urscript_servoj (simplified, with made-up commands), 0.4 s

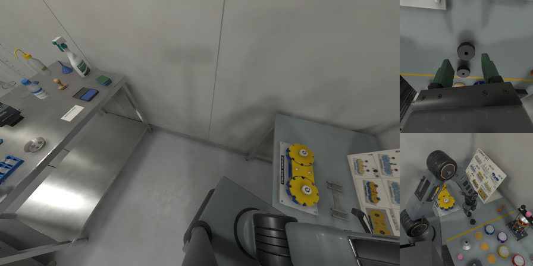R joints 62 32 124 0 25 -93, 232 -325 920, 0 1 -100, 50 -87 0, 58. Torso joints 588. Base. Camera -3 204 1600, 43 28 -86, 55 -84 0
servoj([1.0850, 0.5515, 2.1590, 0.0047, 0.4356, -1.6146])
rq_move(98)
set_torso([0.588])
set_base([0.000, 0.000, 0.0000])

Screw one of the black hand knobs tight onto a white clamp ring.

servoj([1.0815, 0.5738, 2.1523, 0.0032, 0.4195, -1.6065])
